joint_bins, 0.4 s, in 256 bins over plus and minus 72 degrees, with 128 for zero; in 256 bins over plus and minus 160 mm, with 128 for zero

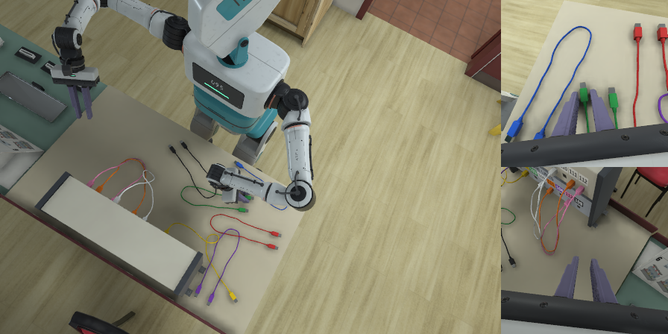R joints 111 87 -94 118 100 -75 -1, 445 -343 1029, 42 27 -87, 55 -84 0, 24. L joints 87 39 -114 118 85 -96 -160, 292 264 796, -24 43 -87, 88 48 0, 24. Torso joints 337. Base. Camera 710 347 2099, -38 -10 -92, -54 83 13

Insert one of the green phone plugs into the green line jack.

128 128 128 128 128 128 128 47 128 128 128 128 128 128 128 0 128 128 128 128
